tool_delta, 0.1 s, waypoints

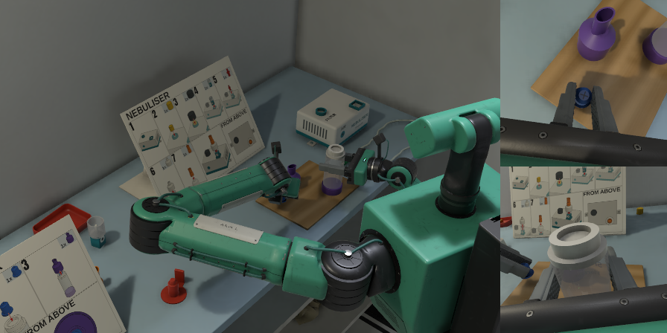R 233 1188 1603, -91 11 40, 40 0 92, 51. L 108 1238 1519, 16 77 62, 97 -1 -24, 19. Camera 2139, 1 60 80, 100 -2 0

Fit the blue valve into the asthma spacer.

R498500500500500500490 L562526449500500500497
